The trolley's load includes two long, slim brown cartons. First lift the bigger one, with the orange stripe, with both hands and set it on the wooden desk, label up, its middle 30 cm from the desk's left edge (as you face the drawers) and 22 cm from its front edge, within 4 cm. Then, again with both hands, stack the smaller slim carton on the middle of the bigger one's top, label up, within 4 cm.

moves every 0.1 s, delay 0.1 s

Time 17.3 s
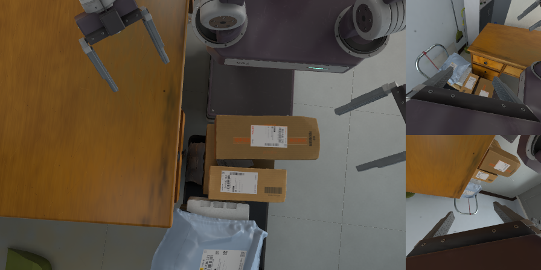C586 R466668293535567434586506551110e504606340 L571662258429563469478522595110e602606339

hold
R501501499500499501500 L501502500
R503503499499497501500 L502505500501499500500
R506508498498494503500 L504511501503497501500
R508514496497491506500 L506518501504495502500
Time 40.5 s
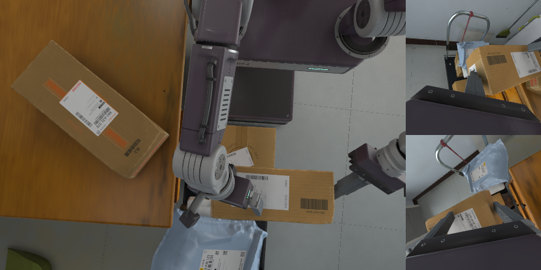C586 R515682225527590467410536526110e506612311 L574693228452573452417478551000e604609315

R476458518499506496500 L464457510500507502500
R467467523500507496500 L455466512500508502500
R461476526500507497500 L449475514499509502500
R458485527500508497500 L446484515500509502500
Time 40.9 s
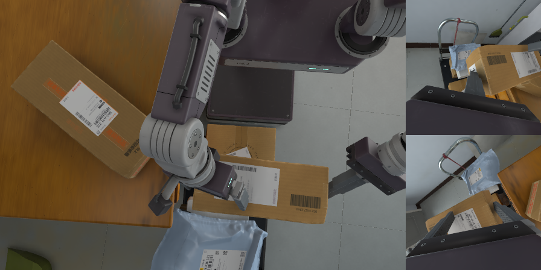C586 R503665233525590465412536532110e504610317 L562676231448574456420478556000e602607322

R457491528500509497500 L444489515500509502500
R457495529500509497500 L443493516500510502500
R457496529500509497500 L443495517500511502500
R457498529500509497500 L443497517500510502500
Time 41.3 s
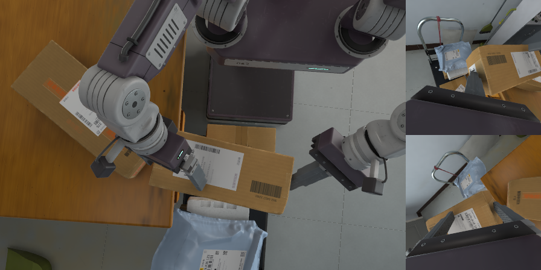C586 R483661244521590462417537541110e501608324 L541672236444574462427478565000e599607321

R457499529500509497500 L442498516500510503500
R457500529500509497500 L441498516500510503500
R457501529500509498500 L441498517500511503500
R456501529499509498500 L441499518500511503500
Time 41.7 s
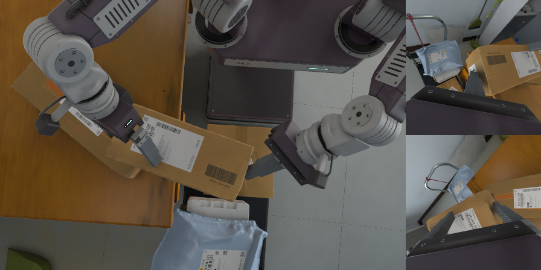C586 R462661257517590460422537551110e497609327 L519672242440574469435478573000e593609316

R457501529499510497500 L441499518500510502500
R457501529500510497500 L441499518500510502500
R457502528500509498500 L440499518500510503500
R457502528499509498500 L440500518500510503500
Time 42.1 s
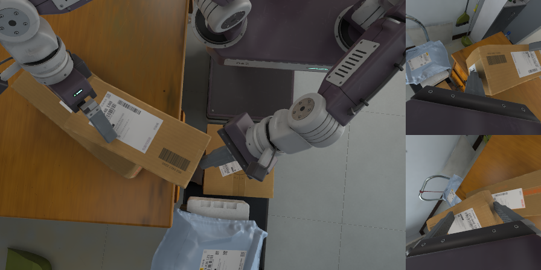C586 R441662270511590458429537560110e489610328 L496673248437574477445478581000e582614309

R458502527499509497500 L441500519500510503500
R460503526499509497500 L443501519500509503500
R463505523499508498500 L446503519500508503500
R469509519498506498500 L454507517500507503500
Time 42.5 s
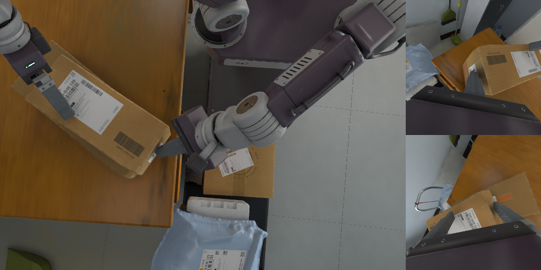C586 R421664282507590457437537568110e476615329 L473675253435574485455478587000e567623304

R476513515498505498500 L463510515500506503500
R486515509 L474513512
R496516503 L485514509
R502513500 L492511507501502502500
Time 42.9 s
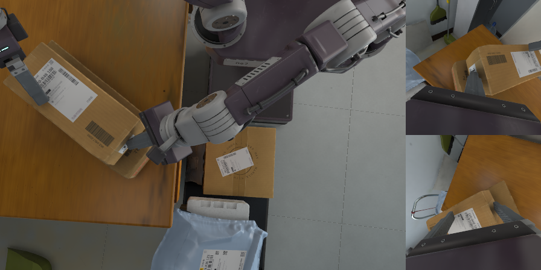C586 R408669289504590457441537572110e468621331 L458680258434574489461478589000e557634301

R505507498 L496507506
R506503498
R506501497 L497503506
hold
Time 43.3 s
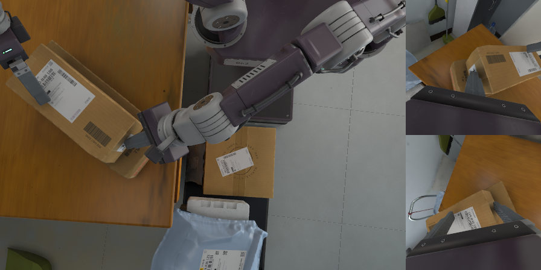C586 R407673290503590457441536572110e468621332 L457683258432573489461477589000e556635301

hold
R503500499 L500502503
R499500502 L503502501
R496500505 L507502498
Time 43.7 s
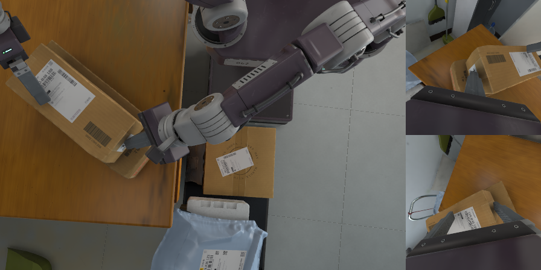C586 R407673290504590457441537572110e467621331 L457683258432573489462477589000e556634301

R493498508 L510500497
R493491510 L512492496
R495484511 L516486497
R498480511 L518483499
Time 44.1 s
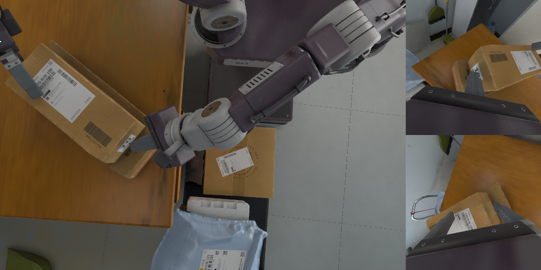C586 R404671293505589456442539572110e463624333 L461682256432573490462477590000e558633300

R501479511500500501500 L519482502500500500537
R505473514498500504500 L524477506
R508465518497500507500 L530471509500500500540
R513462520496500510500 L534468511500501500540
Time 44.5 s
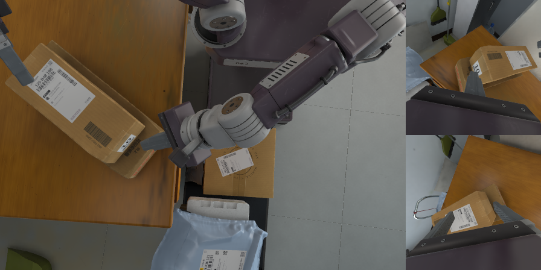C586 R404661298502589454441538571110e461625335 L469673257432572490462477590000e565625303

R516466518495500513500 L534469511500500500540
R515474514495500513500 L531472511500500499540
R513480511496500511500 L527477510500500499540
R509487507497500507500 L519484508500500499540
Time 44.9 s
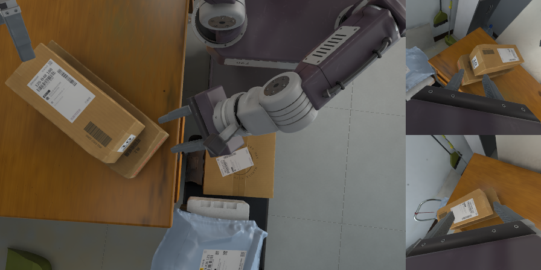C586 R410648305486584448435532569110e477614340 L483661262431572490463477590067e576616310

R506493504498500504500 L511490505500501499530
L505495502
R502499500500500501500 L502499500501500500500
hold
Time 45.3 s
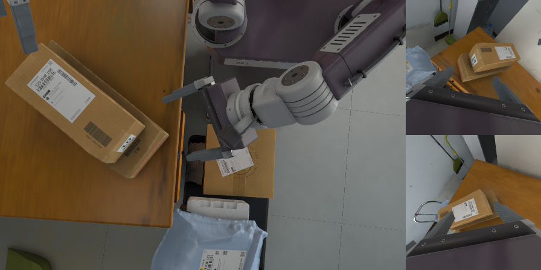C586 R412645307482582446433530568110e484611341 L487657264432573490463477590110e580613312

hold
L502499500
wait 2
R502498500 L502500500
hold
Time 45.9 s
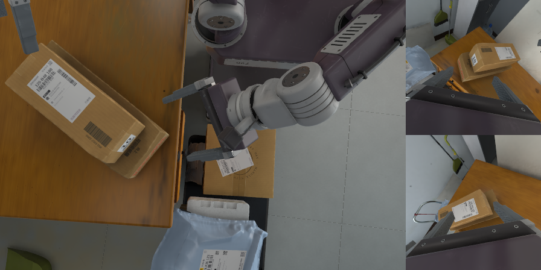C586 R412645307481582446433530568110e485611341 L487657264432573491463477590110e581613312

L502499499
hold
hold
hold
